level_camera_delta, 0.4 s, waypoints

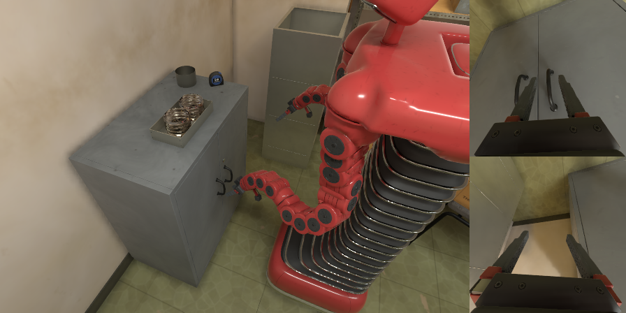R 267 910 1225, -42 82 39, -68 0 -73, 80. L -24 1041 796, -49 80 34, -57 0 -82, 45. Camera 1616, 0 71 70, 100 1 0

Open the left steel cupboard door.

R500501500499500500500 L482514514499500500487
